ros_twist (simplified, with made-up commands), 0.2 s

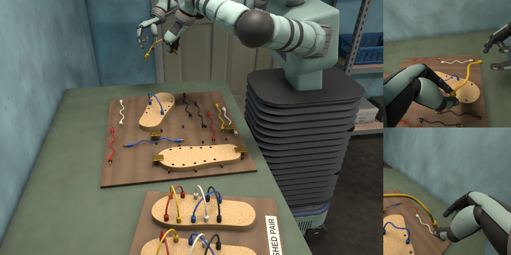R 616 7 223, 2 52 -85, 92 33 23, 16, tips 13 20 105, 13 59 105, 5 36 62. L 529 89 235, -7 -48 -87, -76 -54 36, 3, tips 12 -26 105, 14 -45 106, 6 -38 55. Base. Camera 593 1162 632, -10 -82 -56, -99 12 0

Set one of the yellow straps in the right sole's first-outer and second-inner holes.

right_twist: {linear: {x: -0.002, y: 0.087, z: 0.002}, angular: {x: 0.00, y: 0.00, z: 0.00}}
right_gripper: {position: 0.016}
right_thumb: {thumb_x: 0.000, thumb_y: 0.000, thumb_z: 0.000}
right_index: {index_x: 0.000, index_y: 0.000, index_z: 0.000}
right_middle: {middle_x: 0.000, middle_y: 0.000, middle_z: 0.000}
left_twist: {linear: {x: -0.002, y: 0.007, z: 0.011}, angular: {x: -0.09, y: -0.02, z: 0.11}}
left_gripper: {position: 0.000}
left_thumb: {thumb_x: 0.000, thumb_y: 0.000, thumb_z: 0.000}
left_index: {index_x: 0.000, index_y: 0.000, index_z: 0.000}
left_middle: {middle_x: 0.000, middle_y: 0.000, middle_z: 0.000}
cmd_vel: {linear: {x: 0.000, y: 0.000}, angular: {z: 0.00}}
